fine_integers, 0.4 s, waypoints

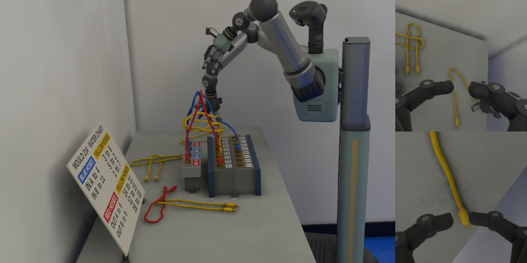R 558 -181 42, 0 -16 -99, 72 -69 11, 18, tips 0 -19 129, 23 103 129, 0 17 131, -23 103 129. L 520 62 403, 70 0 -71, 30 -91 30, 17, tips 0 18 129, 23 -102 129, 0 -16 131, -23 -101 131. Base. Camera -30 2055 726, 28 -91 -30, -96 -27 -5
55767,-18146,4216,27612,11640,-946,1769,0,-1857,12871,2303,10258,12925,0,1682,13081,-2303,10292,12864,52012,6154,40304,26960,5993,11114,1674,0,1802,12854,2303,-10235,12929,0,-1642,13053,-2303,-10067,13094,0,0,0

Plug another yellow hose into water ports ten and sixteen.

55638,-18237,-463,27492,11584,-771,1761,0,-1796,12892,2303,10320,12894,0,1577,13085,-2303,10352,12803,51931,6192,40333,26966,5990,11118,1717,0,1818,12862,2303,-10302,12945,0,-1618,13084,-2303,-10299,12868,-2,-6,-6
